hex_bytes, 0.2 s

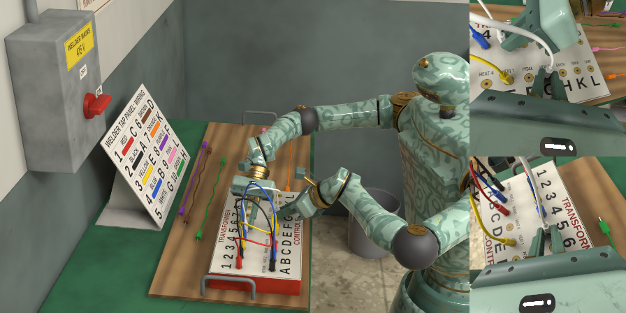R 39 913 1305, -19 70 -69, -97 -1 26, 14. L 134 909 1354, -69 63 36, 46 0 89, 14. Base. Camera 993, 0 48 88, 100 -1 0

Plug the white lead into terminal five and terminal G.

8068007FC7FC7FD7F1BD68008008007FB7F87FDBD6800800800
